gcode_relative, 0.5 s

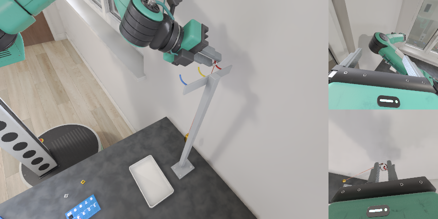R 470 -738 512, 76 -47 -45, 8 -61 78, 21. L 360 -121 764, 29 -93 -22, -96 -29 -5, 110. Camera 93 -923 756, 49 43 -76, 72 -69 8

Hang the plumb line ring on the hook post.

T1 G91 G1 X-0.2 Y-4.4 Z-2.8 A-0.1 B-0.6 C-0.5 S0.0
